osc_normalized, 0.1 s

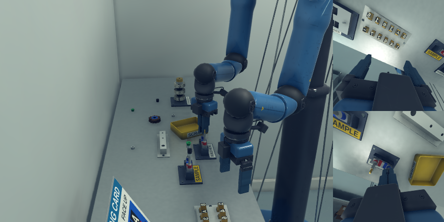R 360 25 89, 0 0 -100, 35 -94 0, 7. L 450 420 149, 0 0 -100, 0 -100 0, 94. Base. Camera 886 1144 735, -29 -86 -42, -94 33 -2

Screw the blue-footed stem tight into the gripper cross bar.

[0.000, 0.000, 0.000, 0.000, 0.000, -0.337, 1.00, 0.000, 0.000, 0.000, 0.000, 0.000, 0.000, -1.00, 0.000, 0.000, 0.000]
